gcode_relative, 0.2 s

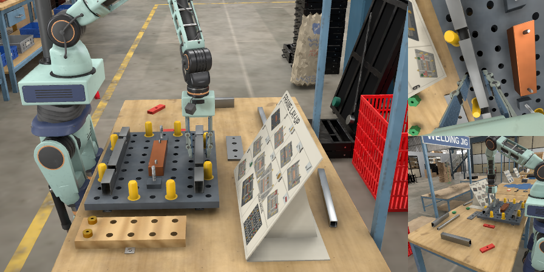R 451 -237 896, 0 0 -100, -100 0 0, 39. Base. Camera 465 -1492 1523, 0 91 -42, 100 -1 -2

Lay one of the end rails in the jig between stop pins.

G91 G1 X1.0 Y0.5 Z15.8 A0.0 B0.0 C0.0 S44.7
